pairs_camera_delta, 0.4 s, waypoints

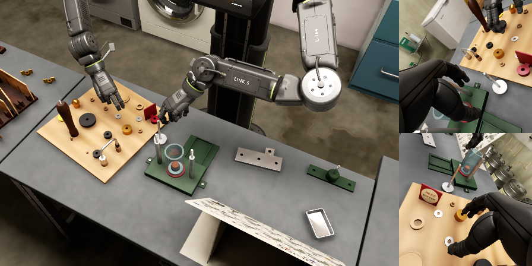R -277 -111 1173, 11 52 85, 48 72 -50, 58, tips 13 4 105, 20 75 106, 6 75 105, -8 34 56, -18 33 50. L -74 -50 1065, -2 59 81, 92 -31 25, 49, tips 13 -9 104, 20 -71 105, 5 -70 105, -8 -34 56, -18 -33 50. Base. Camera 985, 2 -59 -81

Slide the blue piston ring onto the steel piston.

R: position x=-70 y=-79 z=+106 rotation rx=+9.3 ry=-5.0 rz=-25.4 grip=-1 thumb thumb_x=+0 thumb_y=+0 thumb_z=+0 index index_x=+0 index_y=+0 index_z=+0 middle middle_x=+0 middle_y=+0 middle_z=+0 ring ring_x=+0 ring_y=+0 ring_z=+0 little little_x=+0 little_y=+0 little_z=+0 | L: position x=+119 y=+49 z=-106 rotation rx=+0.1 ry=+0.1 rz=-0.1 grip=+1 thumb thumb_x=+0 thumb_y=+1 thumb_z=+0 index index_x=+0 index_y=+0 index_z=+0 middle middle_x=+0 middle_y=+0 middle_z=+0 ring ring_x=+0 ring_y=+0 ring_z=+0 little little_x=+0 little_y=+0 little_z=-1
